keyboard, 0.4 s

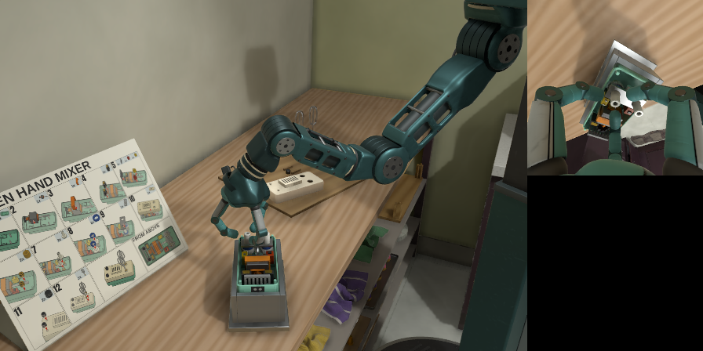R -43 584 871, 0 100 -3, 100 0 -2, 37, tips 0 -26 137, 23 13 136, -23 14 136. Base. Camera 702, -1 45 89, 100 1 0

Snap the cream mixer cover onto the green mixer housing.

> r7
